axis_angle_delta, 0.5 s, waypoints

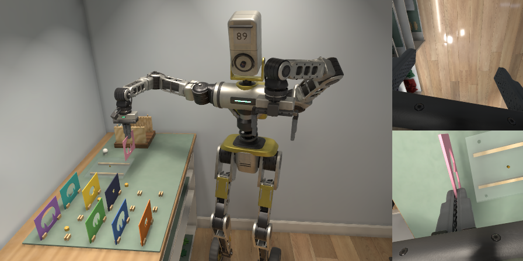R 290 -522 228, 3 1 -100, 26 -96 0, 2. L 499 197 430, 0 0 -100, 0 100 0, 110. Base. Camera 1421 325 860, -84 -36 -41, -38 93 -4

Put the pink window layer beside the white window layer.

right position: -14.6 -13.2 2.2; rotation: 0.29 -0.96 -0.03 0.7; gripper: 0.0
left position: 0.0 0.0 0.0
base: 0.0 0.0 0.0
